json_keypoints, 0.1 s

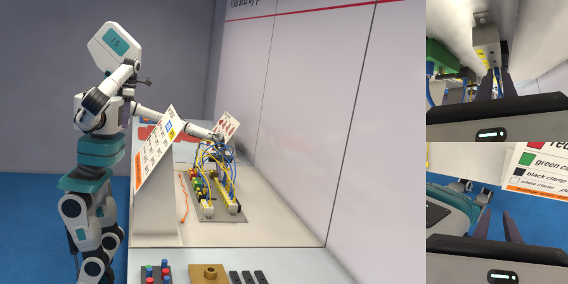R 211 -222 358, -5 -1 -100, 29 -96 0, 32. L 675 11 70, 20 -74 -64, 97 25 0, 21. Base. Camera 658 -1840 752, -3 97 -25, 99 6 11
{"right": {"points": [216.7, -221.1, 477.4, 203.7, -197.8, 357.6, 218.8, -247.1, 357.5]}, "left": {"points": [651.7, 100.1, 147.7, 694.9, 16.6, 70.4, 655.6, 6.3, 70.3]}, "base": [0.0, 0.0, 0.000]}

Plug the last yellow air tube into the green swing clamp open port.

{"right": {"points": [216.7, -221.2, 477.2, 203.6, -197.9, 357.4, 218.7, -247.1, 357.3]}, "left": {"points": [649.7, 106.9, 156.9, 692.9, 23.6, 79.4, 653.6, 13.3, 79.3]}, "base": [0.0, -0.1, 0.000]}
